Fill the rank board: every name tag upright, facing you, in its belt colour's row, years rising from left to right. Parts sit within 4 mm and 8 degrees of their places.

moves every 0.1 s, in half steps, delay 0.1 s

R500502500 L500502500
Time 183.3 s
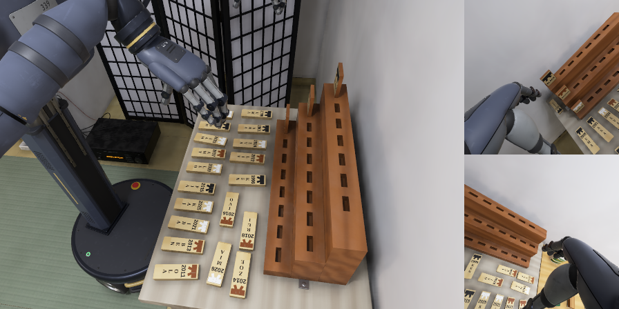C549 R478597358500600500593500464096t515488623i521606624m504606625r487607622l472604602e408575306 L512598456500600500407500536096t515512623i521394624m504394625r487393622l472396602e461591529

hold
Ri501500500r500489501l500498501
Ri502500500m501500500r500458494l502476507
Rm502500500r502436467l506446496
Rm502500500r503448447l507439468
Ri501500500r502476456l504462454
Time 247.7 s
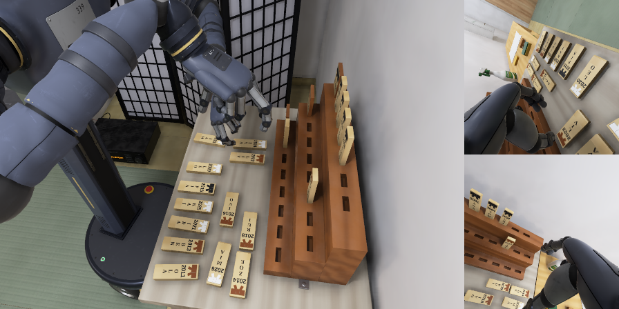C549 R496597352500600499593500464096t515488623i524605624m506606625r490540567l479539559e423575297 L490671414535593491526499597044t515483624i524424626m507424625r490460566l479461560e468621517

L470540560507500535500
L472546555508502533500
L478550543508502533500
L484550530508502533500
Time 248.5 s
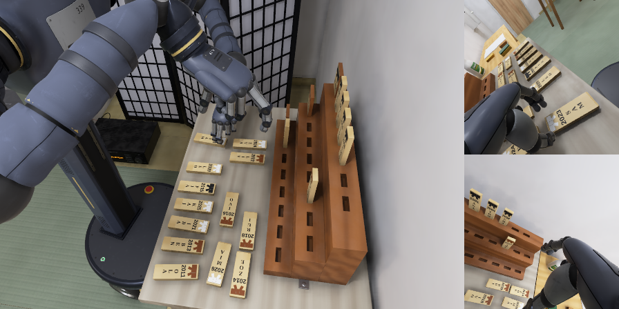C549 R497597352500600499593500464096t515488623i524605624m506606625r490540567l479539559e423575297 L483687429495600499527502596044t515483624i524424626m507424625r490460566l479461560e466618522

hold
L494516497502500500500
L494532497
L496534497
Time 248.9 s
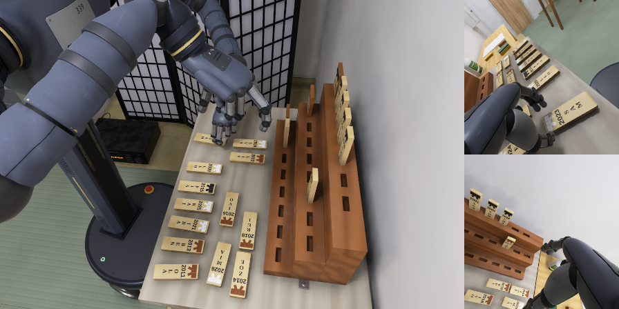C549 R496597352500600499593500464096t515488623i524605624m506606625r490540567l479539559e423575297 L482691429494600500527502596044t515483624i524424626m507424625r490460566l479461560e466619521

L498528500t500495500i500505500m500504500
L496520499t500488500i500511500m500511500
L494512497t500492499i500504499m500504499r500500499l500500499
L496506497t500501500i500501500m500502500r500499500l499500500
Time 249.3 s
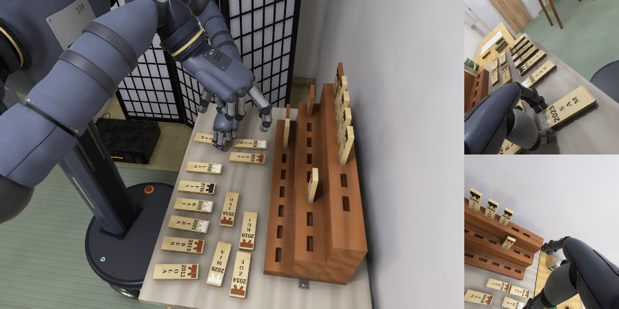C549 R496597352500600499593500464096t515488623i524605624m506606625r490540567l479539559e423575298 L482695429494600500527502596033t515478625i524430626m507430626r490460566l479461560e465621520

Lt501490498i499505499m499504499r500500499l500500499
Lt502479494i499512497m499511497r500500498l500500498
Lt503468489i498517495m499515494r500500497
L496502499500500498500r500500497l501499497
L496494497499500494500r500500497
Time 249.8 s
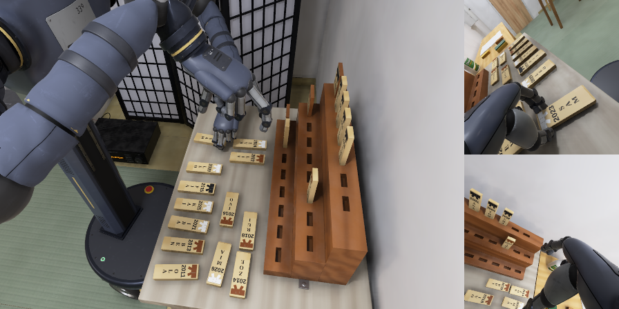C549 R496597352500600499593500464096t515488623i524605624m506606625r490540567l479539559e423575298 L483695429495600500527502596030t515476624i524431625m506431625r490460563l479461557e465621520

L495484495498500488500r500500497l501499498
L498470488495498477500m500514495r500500497l500500498
L503460476492498467500
L509454465493498463500r500499497l500500498
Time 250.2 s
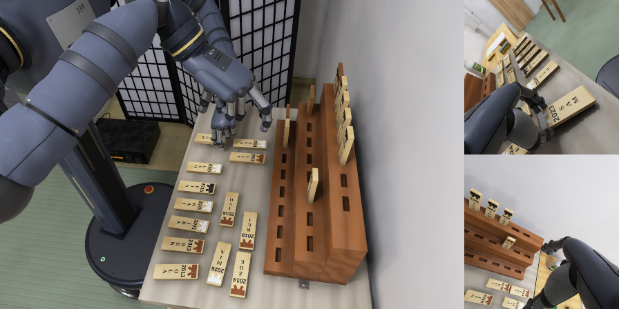C549 R496597352500600499593500464096t515488623i524605624m506606625r490540567l479539559e423575298 L484689426512599496526501596030t515476624i524431625m507431625r490460560l479460554e464619522

L514454454493498465500
L519458448491498464500l500499498
L522464444491498462500
L522468442491498462500r499499499l500499498
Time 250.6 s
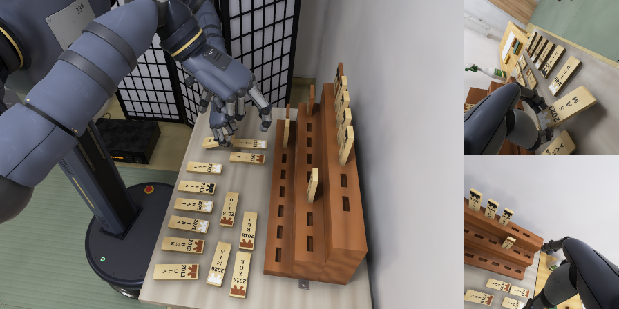C549 R496597352500600499593500464096t515488623i524605624m506606625r490540567l479539559e423575298 L491678414542590490524499597030t515476624i524431625m507431625r490459557l478459552e464624519

L524470443493498463500
L524474443493498463500
L526476441491498462500r500499499
L530478442491498462500
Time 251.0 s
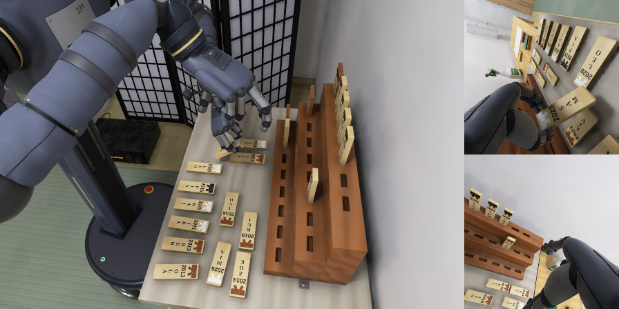C549 R496597352500600499593500464096t515488623i524605624m506606625r490540567l479539559e423575298 L498672403563577487522499597030t515476624i524431625m507431625r490458557l478459551e462633509

L530482442493498463500
L532484442493498463500
L532486442491500462500
L534488442491500460500
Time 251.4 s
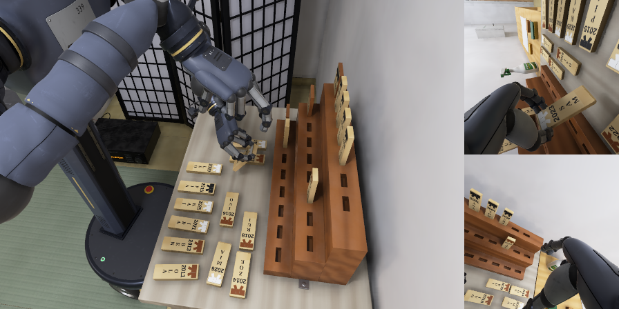C549 R496597352500600499593500464096t515488623i524605624m506606625r490540567l479539559e423575298 L507667390582555484520498598030t515476624i524431625m507431625r490458556l478459551e459642498

L538490443491498460500
L542494443491498462500
L546500448491498462500
L544504456491498462500
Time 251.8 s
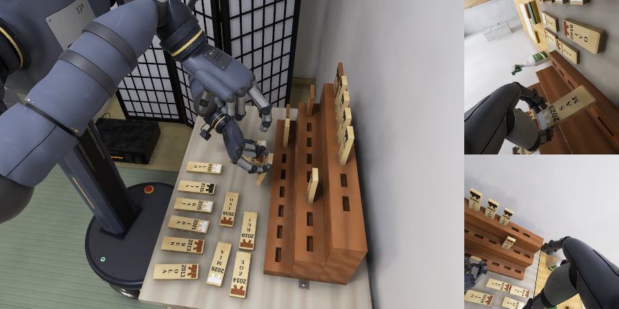C549 R496597352500600499593500464096t515488623i524605624m506606625r490540567l479539559e423575298 L519664377595525483518499598030t515476624i524431625m507431625r490458556l478459551e453649485

L539510467491498464500
L529510480494500471500
L515514492496500481500
L504510499499500492500
